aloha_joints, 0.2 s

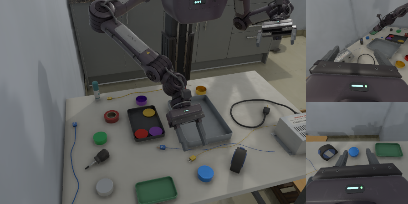R joints 68 62 -95 92 -9 -31 -82, 669 -328 101, 82 -3 -57, -3 -100 0, 57. L joints -18 24 22 138 -60 -8 -150, 443 140 266, 69 -69 -22, -72 -62 -29, 110. Torso joints 740. Base. Camera 1104 -640 686, -73 29 -62, 37 93 -1
[-0.308, 0.421, 0.382, 2.414, -1.042, -0.134, -2.617, 1.00, 1.188, 1.091, -1.656, 1.611, -0.164, -0.535, -1.437, 0.52, 0.740, 0.000, 0.000, 0.000]

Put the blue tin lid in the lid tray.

[-0.310, 0.421, 0.383, 2.416, -1.042, -0.133, -2.617, 1.00, 1.164, 0.998, -1.666, 1.494, -0.105, -0.492, -1.469, 0.66, 0.740, 0.000, 0.000, 0.000]
